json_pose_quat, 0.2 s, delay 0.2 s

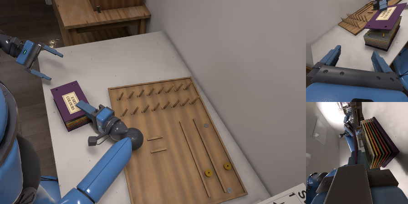R 396 -23 90, 9 100 -3, -1 -3 -100, 8. L 495 191 82, 26 -89 -37, -87 -4 -49, 94. Base. Camera 92 -386 758, 56 19 -81, 46 -88 11
{"right": {"position": [0.396, -0.023, 0.090], "rotation": [0.695, -0.717, 0.038, -0.029], "gripper": 0.008}, "left": {"position": [0.495, 0.191, 0.082], "rotation": [0.201, 0.497, -0.661, 0.525], "gripper": 0.094}, "base": [0.000, 0.000, 0.000]}

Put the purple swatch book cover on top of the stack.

{"right": {"position": [0.403, -0.014, 0.082], "rotation": [0.696, -0.717, 0.035, -0.026], "gripper": 0.000}}
